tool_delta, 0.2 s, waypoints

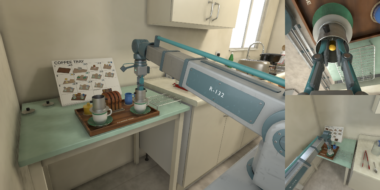R -8 258 830, 0 100 0, -34 0 94, 13. Base. Camera 398, 0 33 95, 100 -1 0

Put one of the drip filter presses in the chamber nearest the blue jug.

R500500500500500501515 B500500500
